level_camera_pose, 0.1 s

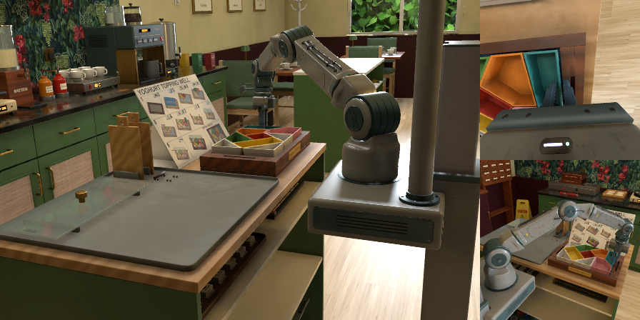R 73 424 1886, -3 100 -8, 37 8 92, 13. Base. Camera 493, -1 28 96, 100 4 0
R518606722497600492537508592013 B500500500

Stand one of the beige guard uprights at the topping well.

R517600721497600493537508592013
